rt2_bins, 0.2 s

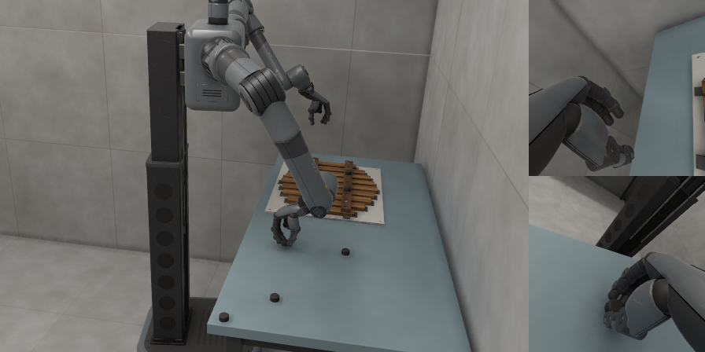R 279 -341 28, 0 0 -100, -77 63 0, 16, tips 17 32 123, 25 64 125, 6 63 124, -13 41 64. L 432 433 163, -1 -1 -100, -86 -50 1, 40, tips 17 -18 124, 26 -75 124, 6 -75 125, -13 -40 66. Base. Camera 188 -1777 814, 1 93 -38, 100 0 4

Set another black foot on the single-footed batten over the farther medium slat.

0 131 141 146 128 128 126 252 128 128 128 128 127 127 128 128 128 128 128 127 128 128 128 128 128 128 150 128 128 128 128 128 128 128 128 128 128 128 128 128 128 128
